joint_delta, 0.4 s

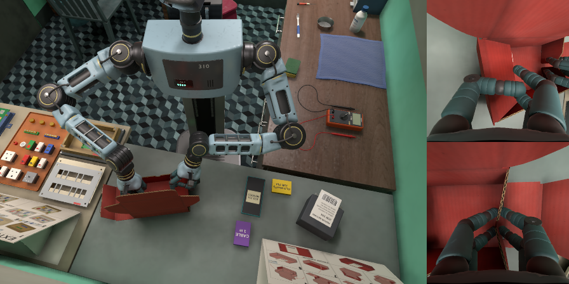R joints 64 64 -86 119 -124 67 -37, 457 -231 835, 31 4 -95, 13 -99 0, 0, tips 18 -5 130, 19 9 131, -19 8 130, -19 -7 129. L joints 58 24 -83 114 -144 74 2, 431 -50 867, 43 -32 -84, -4 -94 34, 0, tips 19 32 131, 19 21 84, -19 -30 132, -19 25 131. Torso joints 687. Base. Camera 748 105 1834, -47 -4 -88, -3 100 -3

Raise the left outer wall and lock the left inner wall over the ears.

R499506500498504495493500t500507497i500488495m500485492r500515492 L530387471404516670540500t500500500i500500500m500499498r500500500
